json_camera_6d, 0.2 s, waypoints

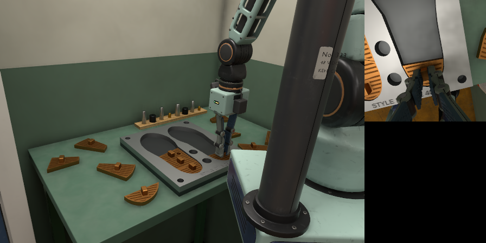R 120 80 802, -5 92 39, 78 -21 59, 12. Base. Camera 1284, 5 -92 -39
{"arm": {"position": [0.120, 0.080, 0.802], "rotation": [-0.619, -0.337, 0.710, 0.784, -0.206, 0.586], "gripper": 0.012}, "base": [0.000, 0.000, 0.000]}

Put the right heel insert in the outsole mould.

{"arm": {"position": [0.120, 0.083, 0.802], "rotation": [-0.618, -0.337, 0.710, 0.784, -0.206, 0.585], "gripper": 0.000}, "base": [0.000, 0.000, 0.000]}
